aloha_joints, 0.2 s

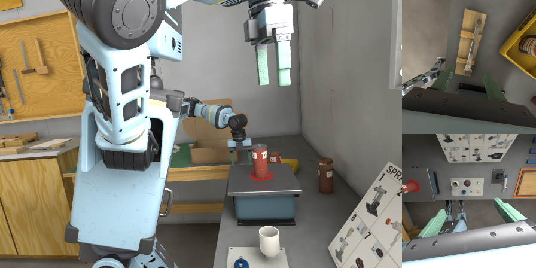R joints 6 134 46 102 -41 101 -140, 357 -298 514, 0 0 -100, 0 -100 0, 110. L joints 107 71 -103 118 82 -77 125, 397 356 107, 0 0 -100, 97 -23 0, 70. Torso joints 464. Base. Camera 194 -794 531, 2 98 -21, 99 -5 -12
[1.866, 1.245, -1.806, 2.067, 1.431, -1.339, 2.179, 0.63, 0.110, 2.341, 0.800, 1.777, -0.723, 1.770, -2.435, 1.00, 0.464, 0.000, 0.000, 0.000]

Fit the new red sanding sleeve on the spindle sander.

done
